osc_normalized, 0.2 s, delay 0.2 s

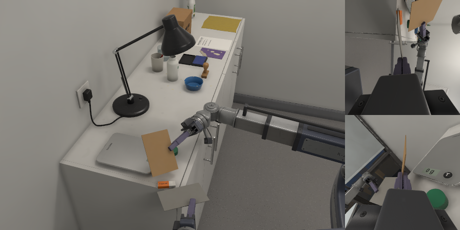R 728 -25 931, 41 90 -12, 60 -37 -71, 1. L 599 157 894, 13 -95 -27, 16 -25 96, 1. Camera 478 756 1725, 24 -75 -62, -95 -30 0

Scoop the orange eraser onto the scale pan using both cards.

[0.013, 0.072, -0.011, -0.031, -0.030, -0.014, 1.00, 0.016, -0.017, -0.018, 0.015, 0.006, -0.018, 0.99]
